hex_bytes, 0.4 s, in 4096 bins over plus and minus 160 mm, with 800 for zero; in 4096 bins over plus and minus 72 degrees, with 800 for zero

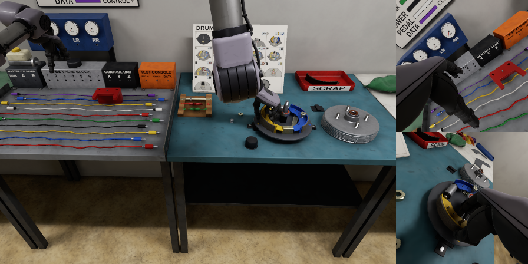R 248 581 818, 0 100 0, 100 0 0, 30, tips 14 24 124, 22 68 125, 5 69 126, -12 42 56, -28 40 51. L -526 414 937, 0 100 0, -3 0 -100, 96, tips 15 12 123, 26 -105 124, 5 -106 125, -16 -106 122, -40 -102 103. Base. Camera 635, -1 63 78, 100 1 0

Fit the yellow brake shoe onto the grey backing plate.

8027FE750800800800A4E7FE7E280380282D80E80082A80A800800800800800800800800800800800800000800800800800800800800800800800800800800800800800800800
